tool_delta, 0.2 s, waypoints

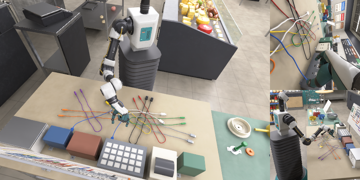R -37 817 433, -12 78 -62, 98 -1 -20, 48, tips 15 3 124, 15 90 126, 6 43 74, -10 40 66, -21 39 59. Base. Camera 910, 5 75 66, 100 -7 0

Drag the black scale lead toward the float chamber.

R527541485500511500485t500512483i500489483m500500500r500500500l500500500 B500500500
